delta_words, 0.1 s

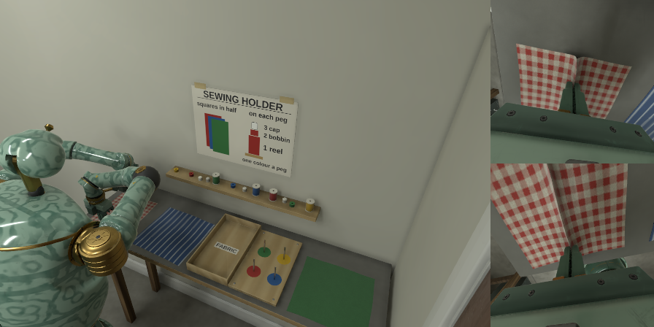R -593 919 986, 1 100 0, 90 -1 -43, 2. L -524 919 1137, 0 100 0, 91 0 -42, 2. Base. Camera 1749, 0 53 85, 100 -1 0

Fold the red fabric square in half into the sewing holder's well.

R up 22 near 1 tipaway 0 close 1 L up 22 tipaway 0 close 1 B500500500
